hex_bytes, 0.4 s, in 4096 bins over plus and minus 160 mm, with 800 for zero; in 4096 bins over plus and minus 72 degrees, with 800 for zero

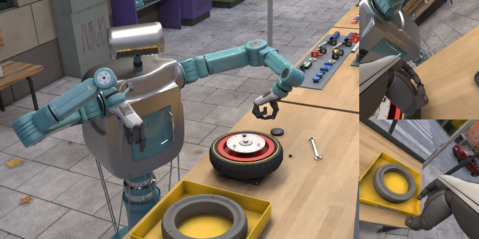R -197 748 1375, 0 100 0, 62 0 -79, 32, tips 16 15 124, 15 79 126, 6 44 74. L 268 896 1774, 0 100 0, 95 -1 -30, 2, tips 18 -34 106, 18 -58 108, 6 -44 63. Base. Camera 1020, -3 44 90, 100 8 0

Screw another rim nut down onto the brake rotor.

800800800800800800AC680080080080080080080080080069A7796CC7FF7F74B4FF8800800800800800800800800800800800800
